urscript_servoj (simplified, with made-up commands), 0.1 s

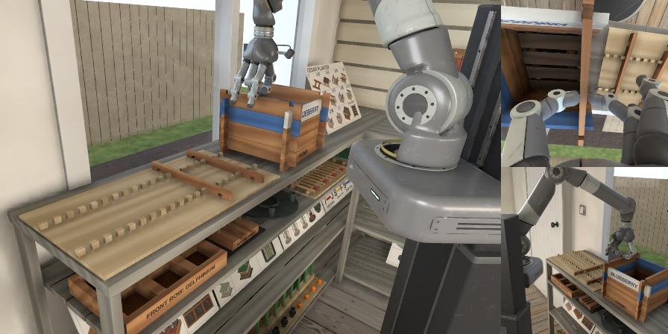R joints 48 27 -19 94 -10 71 -144, 315 -507 219, 0 -1 -100, 59 81 0, 12, tips 0 -20 159, 30 98 175, 0 16 161, -30 99 175. Torso joints 791. Base. Camera 434 618 448, -9 -92 -39, -100 7 6
servoj([0.8452, 0.4724, -0.3383, 1.6386, -0.1694, 1.2396, -2.5195])
rq_move(234)
set_thumb([0.000, -0.020, 0.159])
set_index([0.030, 0.098, 0.175])
set_middle([0.000, 0.016, 0.161])
set_ring([-0.030, 0.099, 0.175])
set_torso([0.791])
set_base([0.000, 0.000, 0.0000])

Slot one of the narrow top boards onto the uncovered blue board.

set_thumb([0.000, -0.019, 0.158])
set_index([0.030, 0.115, 0.165])
set_middle([0.000, 0.017, 0.160])
set_ring([-0.030, 0.119, 0.162])
set_base([0.000, 0.000, -0.0003])
